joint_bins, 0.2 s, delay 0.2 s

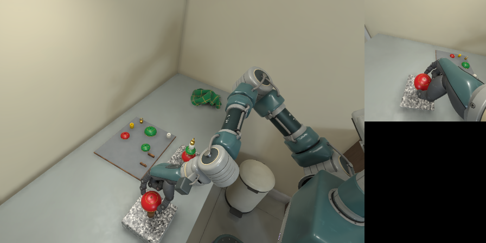R joints 114 9 -95 115 67 -75 126, 436 195 917, 4 42 -91, 100 -10 0, 33, tips 15 14 124, 15 78 125, 6 45 63, -10 42 56, -22 42 51. Torso joints 501. Camera 286 387 1429, 35 -66 -67, -81 -57 14

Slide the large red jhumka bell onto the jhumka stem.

122 127 122 130 118 129 133 48 128 128 128 128 128 128 128 128 128 128 128 128 128 128 128 128
